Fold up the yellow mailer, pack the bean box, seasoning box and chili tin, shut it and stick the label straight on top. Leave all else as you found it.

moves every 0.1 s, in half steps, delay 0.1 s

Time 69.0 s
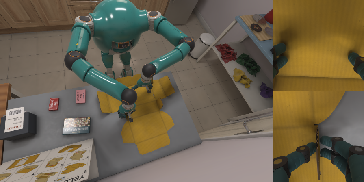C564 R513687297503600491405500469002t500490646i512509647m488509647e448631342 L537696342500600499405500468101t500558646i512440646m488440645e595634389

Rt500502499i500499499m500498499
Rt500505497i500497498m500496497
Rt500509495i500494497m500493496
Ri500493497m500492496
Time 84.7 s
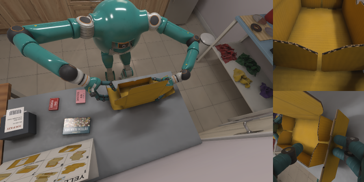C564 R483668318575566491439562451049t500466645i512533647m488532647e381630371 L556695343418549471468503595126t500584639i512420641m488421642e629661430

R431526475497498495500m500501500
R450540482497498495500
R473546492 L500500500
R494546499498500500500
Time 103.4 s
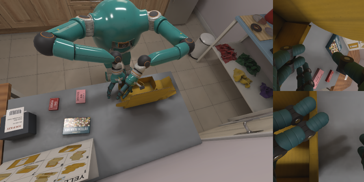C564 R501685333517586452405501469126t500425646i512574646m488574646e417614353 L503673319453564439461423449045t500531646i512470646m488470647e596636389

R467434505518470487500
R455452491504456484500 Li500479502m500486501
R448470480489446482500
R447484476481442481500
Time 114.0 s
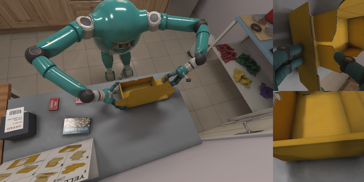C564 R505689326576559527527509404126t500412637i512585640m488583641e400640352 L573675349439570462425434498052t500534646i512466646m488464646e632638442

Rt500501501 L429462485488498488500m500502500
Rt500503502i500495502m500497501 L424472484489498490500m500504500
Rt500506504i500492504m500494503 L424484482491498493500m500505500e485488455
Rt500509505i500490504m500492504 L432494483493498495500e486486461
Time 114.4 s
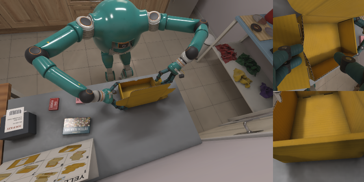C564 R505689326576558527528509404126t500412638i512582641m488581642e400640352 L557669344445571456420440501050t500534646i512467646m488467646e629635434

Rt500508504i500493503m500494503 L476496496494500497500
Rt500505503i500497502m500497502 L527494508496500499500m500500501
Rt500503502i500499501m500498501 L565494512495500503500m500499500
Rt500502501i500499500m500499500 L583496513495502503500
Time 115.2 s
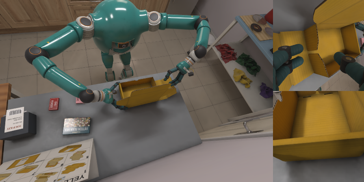C564 R506689326576558527528509404126t500412638i512583641m488583642e400640352 L584669348442566451422438508050t500534646i512467646m488467647e632635448

Rt500501500m500501500 L571528513495502503500
Rm500499500 L553542510496502501500
L527546506496502501500
L504546501
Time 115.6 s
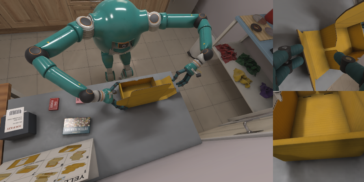C564 R506689326576559527527509404126t500412637i512583641m488582642e400640352 L593677350440563450424436512050t500534646i512467646m488467647e633637453

Rt500501501 L479544495
Rt500503502i500497502m500498501 L457538489500498498500e499504480
Rt500504502i500496502m500497501 L448518486
Rt500503501i500498501m500498501 L446494485501498496500
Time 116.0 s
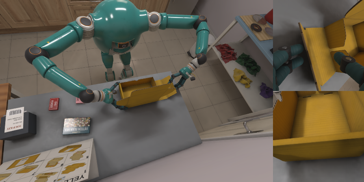C564 R506689326576559527527509404126t500412638i512583641m488582642e400640352 L584683347442564450423437511050t500534646i512467646m488467647e633638450

Rt500502501 L447484488501498496500i500499500
L447480488501498496500
Rt500504502i500495502m500496502 L449484488501498496500
Rt500505504i500494503m500495503 L450490486501498496500i500501500
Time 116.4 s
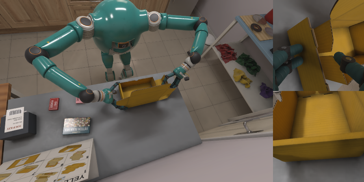C564 R505689326576559527527509404126t500412637i512583641m488582642e400640352 L575680345444566449421440509052t500534646i512466646m488465647e632638444

Rt500505503i500495502m500495502 L449496488501498496500
L449502488503496492500m500504500
Rt500504502i500498501m500497501 L451508490504494486500
Rt500503502i500499501m500499501 L457510493503490480500m500504500
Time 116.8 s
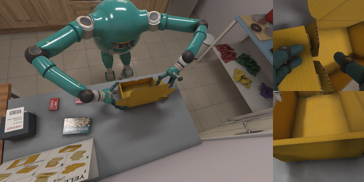C564 R505689326576559527527509404126t500412637i512581641m488581642e400640352 L564680342451570449416446505051t500534646i512467646m488466646e630637436

Rt500502501i500500501 L470512499501488480500
L482512501499490484500
Rt500501501i500499501m500499501 L490514502499490484500
Ri500499500m500499500 L491514503500490484500
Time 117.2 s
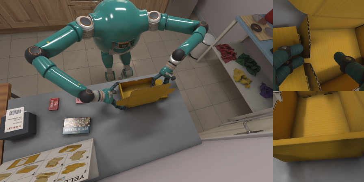C564 R506689326576558527527509404126t500412637i512584641m488582642e400640352 L560683342468577445408460497049t500534646i512467646m488469646e628635430

L491514503500492484500e489488478
L495514503500492484500m500500501
L497514506500490484500m500499501
L497514506500490486500
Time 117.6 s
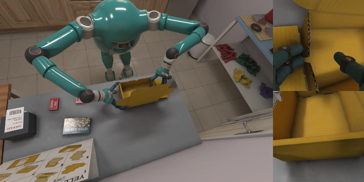C564 R505689326576558527528509404126t500411637i512583641m488582642e400640352 L559686343480580444405470492049t500534646i512467646m488469647e626633425

L498508502499494492500m500498500
Lm500498500
hold
Lm500497500
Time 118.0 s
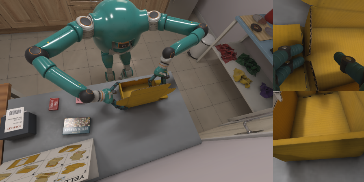C564 R506689326576558527528509404126t500411637i512583641m488582642e400640352 L559687343484581443404474489049t500534646i512467646m488468647e625633423

Rm500500501
hold
Rt500501500m500499500
R498498500t500499500i500501500m500499500 Lm500498500
R498496500t500498499i500502499m500501499
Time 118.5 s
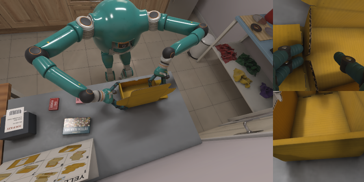C564 R505689326576558527528509404126t500411637i512584641m488582642e400640352 L559686343484581443404474489050t500534646i512467646m488467647e625633423

Rt500497498i500503498m500503498
R490494496t500496496i500504496m500505496 Lm500498500
R475486492t500493494i500509494m500510493
R461480490t500495496m500509494
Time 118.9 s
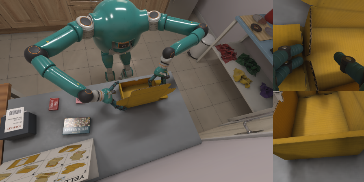C564 R503687325576559527528509404126t500407634i512588637m488587638e398639353 L559687343484581443404474489050t500534646i512467646m488467646e625633423

R455478489t500498498
R467482491m500503498
R486492496i500501499
R498500500m500501499 Lm500499501
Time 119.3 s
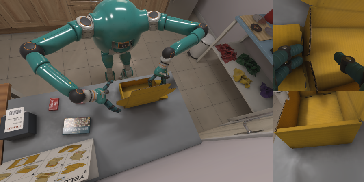C564 R496683323576558527527509404126t500405632i512594634m488593634e395638356 L559686343484581443404474489050t500534646i512467646m488466646e625633423

hold
hold
hold
hold
R502498502
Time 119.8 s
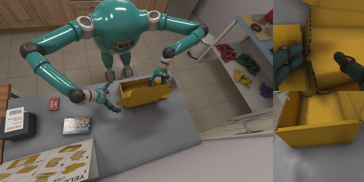C564 R496684323576558527527509404126t500405632i512594634m488594634e395638356 L559687343484581443404474489050t500534646i512467646m488466647e625633423

hold
hold
Rt500502501i500499501m500499501 Lt500501500i500499500
R496494501502506502500t500510508i500490507m500490507 Lt500509500i500491500m500489500
R491486505505514507500t500512509i500488509m500488509 Lt500517500i500482500m500478499
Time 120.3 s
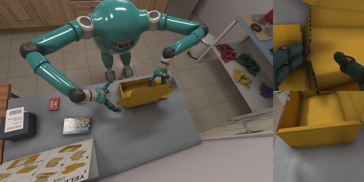C564 R496683324576559527527509404126t500406632i512593634m488593634e394637357 L559687343484581443404474489051t500535646i512467646m488466647e625633423

R487474508510526512500t500512509i500490507m500489508 Lt500523500i500477500m500468497
R484462512514538516500t500513508i500487508m500487508 Lm500471496
R483456516515546521500t500512505i500486505m500486505 L502492502506502503500m500478496
R487456516517550521500t500511503i500486504m500486503 L501484506509502507500i500496500
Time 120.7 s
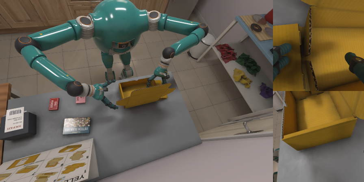C564 R492676326574566512498520402126t500423645i512576645m488576645e388631363 L559686343483582445404473489103t500558646i512444647m488432644e625633424

R500462516519550521500t500508501i500489501m500489501e492460523 L503482507511502510500m500496500
R512468514519550523500t500503500i500487500m500487500e509460507 L505484505511504510500m500503501
R522472514519552523500t500501500i500488500m500487500 L510482504510504512500m500511503
R528476513519552523500t500505500i500488500m500488500 L512482504510504512500m500513503
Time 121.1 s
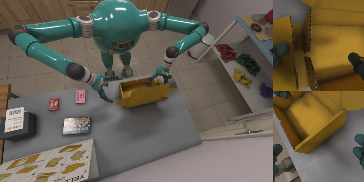C564 R493669328565576496462528412114t500431646i512562646m488562646e389623366 L559682345477584451406468489107t500559646i512442647m488429644e626632426

R530478513519552523500t500510500i500487500m500487500 L513482506510504512500m500511503
R530478513519552521500t500511500i500487500m500487500 L517480507508504511500m500509502
R532482513519552521500t500510499i500487500m500488500 L521480505508502511500m500506501
R537488512519552523500t500509499i500487500m500488500e576450477 L521482505510502512500m500503500
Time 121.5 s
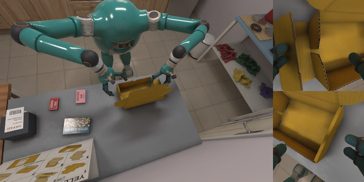C564 R500664332544588485424528442085t500442646i512545646m488544646e402614360 L563677346467584458409459489100t500559646i512442647m488442647e627632430

R543498509519552523500t500509500i500488500m500488500e591450478 L525486506510504514500m500500499
R547508507519552521500t500510500i500489500m500489500e598458479 L527490506510504514500m500499500
R552516506519550521500t500511500i500495500m500495500 L532496505510502512500
R552520506517550523500t500511500i500496500m500496500 L532502505508502511500
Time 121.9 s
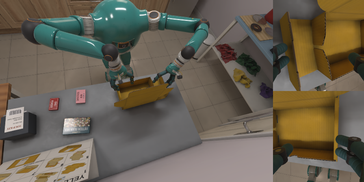C564 R510665334522596485404519480061t500454645i512532646m488532646e423605356 L569675348458584465414451488100t500559646i512442647m488442647e629632433

R550524506517548521500t500510500 L528508502508502511500
R546530505515544519500t500512500i500498500 L524516502510502512500
R538546502512534516500t500508499i500493499m500493499 L518522501510502512500
R530558501508524511500t500502500i500499500m500499500e562516491 L512528498510502512500
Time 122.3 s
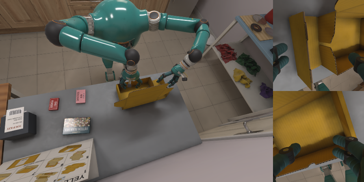C564 R519673335503600492401504514045t500467645i512530646m488530646e444604353 L574678349449582472418444485100t500559646i512442647m488442647e630635435

R520562499505516507500t500506499i500496499m500496499e544520491 L509530497510502512500
R514562500504512503500t500501501i500502501m500502501e530524488 L505528497508500511500
R508556499502506500500 L503526496508500513500
R504550501500502500500 L501522496508500513500e498510488
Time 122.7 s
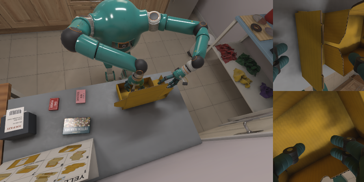C564 R523685335499600495403500523041t500469645i512528646m488528646e452609351 L575684348442579477423439482100t500559646i512442647m488442647e630639433

R502542500 L501516496507500509500
R500538502500500500500m500501500 L499510496505500507500
R500532502 L498508498503500507500
R500526500 L500502498501500504500
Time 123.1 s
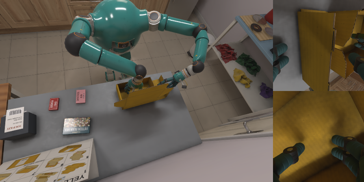C564 R523694335499600495403500524044t500468646i512529647m488530647e454613350 L575687347437575481428434479100t500559646i512442647m488442647e629641431

R500518500
R498518500
hold
R498518500i500501500
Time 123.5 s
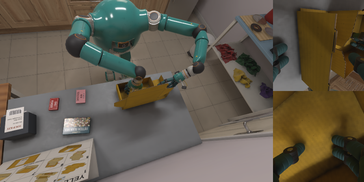C564 R523695335499600495403500524044t500469646i512530647m488531646e454613349 L575687348436574481429433479100t500559646i512442647m488442647e629641431

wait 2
R498518500499500494500 L488504500500496500500
R496516499500500486500 L475508502500494500500
R496514499499500482500i500501500m500499502 L474508498500496502500
R496514499499500482500 L481504493499498504500
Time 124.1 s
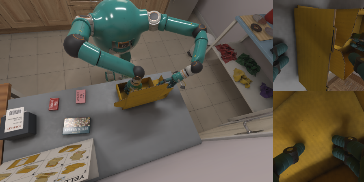C564 R523695335507600495403508524044t500468646i512529646m488530645e449613349 L571688348436574479430433477100t500559646i512442647m488442647e629641431

R496514499499500482500 L485504494499500504500
R498512500497500479500 L489502494499500506500
R498512500497500479500i500503501m500500503 L490502496
R498514500499500482500 L490502496
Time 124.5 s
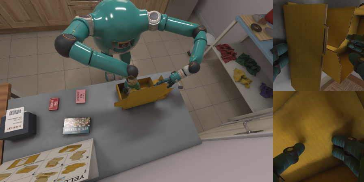C564 R522694335520598494405521523044t500468646i512529646m488530646e440613348 L569687347434572478431431477101t500559646i512441647m488441647e629641430

R500514500500500488500 L490500496
L494494497
L496486497496500501500i500501500
Ri500503501 L494480499492500501500m500501500
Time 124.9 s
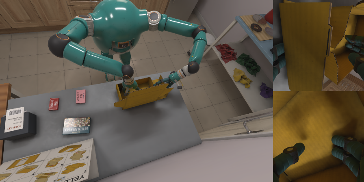C564 R522693335524597494406525523044t500468646i512529646m488530646e437614348 L567686347434572478432431478101t500559646i512441647m488441647e629641430

L490478500488500500500
Ri500503501 L486474500486500498500
Rm500501502 L480472499484500496500i500502500
L474472498484500496500i500503500
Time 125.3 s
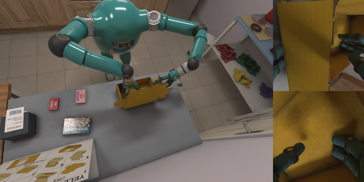C564 R522693335524597494406525523044t500468646i512530646m488530647e437614348 L564680347436571470430430486102t500559646i512440646m488441647e630639432

Ri500503501 L470476497483500493500
L466482497481500491500i500504501m500502500
Ri500504501 L462488498479498491500i500505501
L460492496479498491500m500501500e495484495
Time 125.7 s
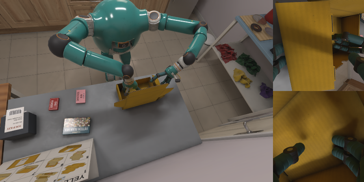C564 R522693335524597494406525523044t500468646i512530646m488530647e437614348 L557676346440570462426433494101t500559646i512440646m488442646e629636433

L462498496483500491500i500505501e493484491
L466502495487500492500
L477504494493498495500i500504501
L486504496497498495500
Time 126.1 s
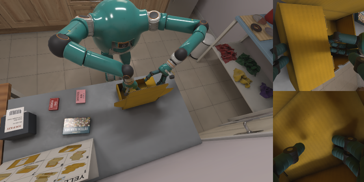C564 R522693335524597494406525523044t500468646i512530646m488530647e437614348 L550675345445569453421438501100t500559646i512442647m488442646e628634430

L494504497
hold
hold
L505506497498500498500t500492500i500501500
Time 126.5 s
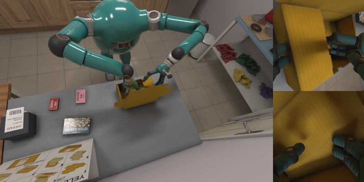C564 R522693335524597494406525523044t500468646i512530646m488530647e437614348 L549676345447570452420440501100t500559646i512443647m488442646e628633430

L509508497497498495500t500488500i500499500
L511510496497496493500i500499500
L509512493499496494500t500493500
Ri500505501 L509512491499498492500t500496500
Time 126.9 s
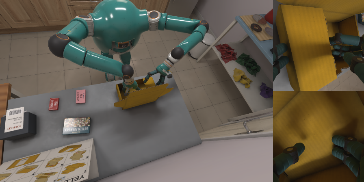C564 R522693335524597494406525523044t500468646i512530646m488530647e437614348 L550677345451571449418443500090t500548646i512442647m488442646e628633430

L510512489497496491500t500497500
L509514491498494490500t500497500
Rm500501501 L509516493496494487500t500497500
L509514493496494485500t500497500
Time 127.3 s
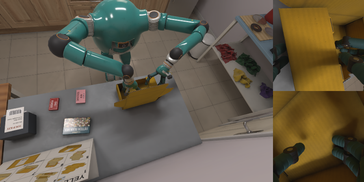C564 R522693335524597494406525523044t500468646i512530646m488530647e437614348 L553680343460574446413451498085t500544646i512441647m488442646e627633428

L509512493498494488500
R502518500 L509514493500494486500t500498500
L507516497500492484500
L500522502502486476500
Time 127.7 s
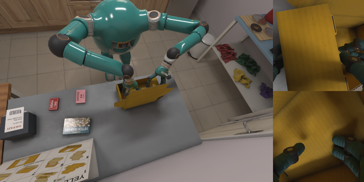C564 R522693335524597494406525523044t500468646i512530646m488530646e437614348 L555683342471577444408461493083t500542646i512441647m488442646e626632425

L495524505502484472500t500506500i500504501m500504501
L495514503501490482500t500494499i500513501m500513501
L500506500t500480496i500524500m500524500
Ri500505502 Lt500469493i500529499m500528499
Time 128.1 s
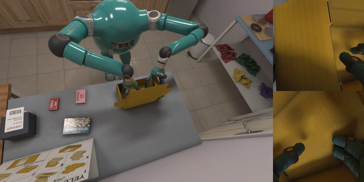C564 R522693335524597494406525523044t500468646i512530646m488530646e437614348 L554686343486581443404474486075t500541645i512447647m488450647e623632419

Lt500477494i500523499m500521498
Rm500500502 Lt500473490i500536492m500531492
Ri500504502 Lt500485496i500535491
L490502502498500498500t500493500i500533492m500527493
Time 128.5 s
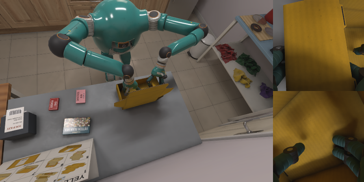C564 R522693335524597494406525523045t500468646i512531647m488531647e437614348 L556687343488581443404475484033t500511638i512458647m488464647e623632419

L482506509498496490500t500500502
Rm500499501 L480510511500494488500
Ri500502501m500499501 L483514507502496490500t500497500e480492473
L485518504503496492500
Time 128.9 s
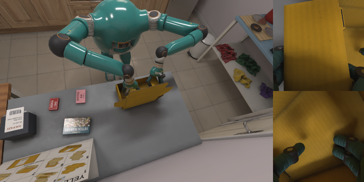C564 R522693335523597494406524523046t500468646i512532647m488531647e438614348 L556689344499582443404484478030t500512640i512462647m488469646e619630414

Ri500501501 L485516504503496494500
L487514504503496494500m500518495
Ri500500501m500499500 L488512502503498492500
L490512502503498492500i500522494m500514496
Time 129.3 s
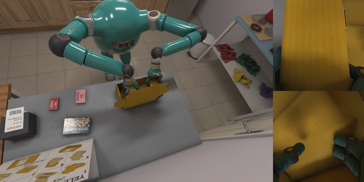C564 R522693335523597494406524523046t500468646i512532647m488531647e438614348 L556691345509583446404493473023t500511640i512468646m488474645e615630409

Ri500499501m500498500 L490514502503498494500
L491514503503498496500m500512497
L491512503501496496500t500493497i500516496m500510498
Ri500499502 L492512501501496496500
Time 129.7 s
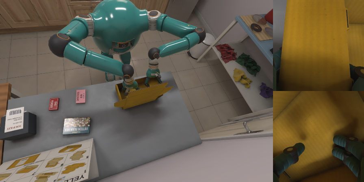C564 R522693335523597494406524524045t500468646i512532646m488530647e438614348 L556692345516584448405499470020t500511640i512471645m488477644e613629406

L492514501500496498500t500494497
Ri500499502
Ri500499502 L492514501500498500500
Rm500501501
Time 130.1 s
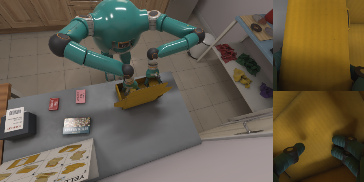C564 R522693335524597493406524523043t500468646i512529646m488528647e438614348 L556692345518584449405502469018t500509639i512472645m488477643e612629405

hold
Rm500502501
Ri500502502m500503501
Ri500503502
Ri500504502m500504501 L494508501t500498499i500507498m500505499
Ri500505502 L498502502t500500501i500501500m500500501
Ri500506502m500504501 L498498500t500501500i500499500m500498500
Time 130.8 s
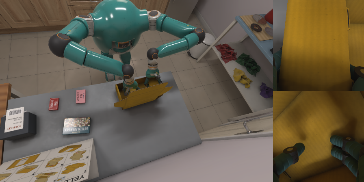C564 R522693335524597494406525523042t500468646i512527647m488528646e437614348 L556692346518584449405502469020t500510639i512471646m488476644e612629405

Rm500505501 Lt500502500i500498500m500497500
Ri500507502 Lt500503500i500497500m500497500
Ri500508501 Lt500515503i500492500m500492501
Ri500508501m500506501 L502496500499500504500t500531505i500482500m500480502
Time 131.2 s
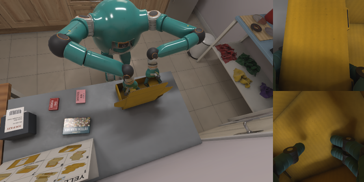C564 R522693335524597493406525523042t500468646i512527647m488529646e437614348 L556692346518584449405502469026t500513639i512468646m488472644e612629405

Ri500509501 L504490503498504512500t500539504i500477500m500468501
L509484507498510524500t500531503i500479501m500471501
Ri500509502 L514474512500516538500i500487500m500487500
Ri500510502m500506502 L520466513503520547500i500495500m500499500
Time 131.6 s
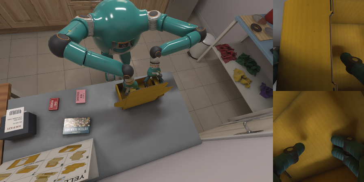C564 R523693335525597494406525523043t500468646i512528646m488529646e437614348 L557688348499585448404484475096t500554645i512442647m488440646e620630416

L522464512503522549500i500501499m500504500
Ri500510502 L527464508504522549500i500503500
Rm500506502 L531466507506520550500
Ri500511502 L534470503506516550500
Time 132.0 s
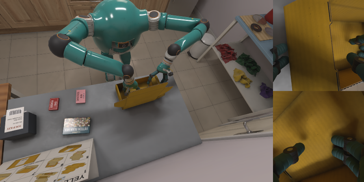C564 R523693335525597494406526523043t500468646i512528646m488530646e437614348 L562680351460579453414450489095t500556645i512444647m488444646e630632437

L534476503508514550500
L530482501507512544500
Ri500511502 L522488499505510533500e504510513
Ri500512502 L512494500503506519500
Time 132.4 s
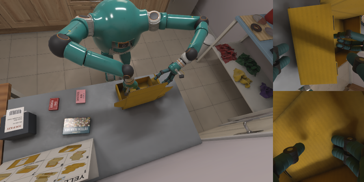C564 R523693335525597494406525523044t500468646i512529646m488530646e437614348 L567675351435565460432428492095t500556645i512444647m488444646e632635444

L504498499501502508500
Rm500506503 L500502500
hold
Ri500512502
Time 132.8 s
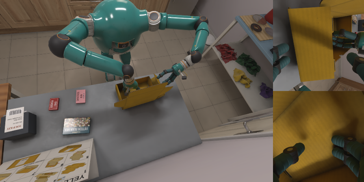C564 R523693335525597494406525523044t500468646i512530647m488530647e437614348 L568675352431561462436423493095t500556645i512444647m488444646e632636444

Ri500512502
hold
L498504498
hold
Rm500506502 L500504498
hold
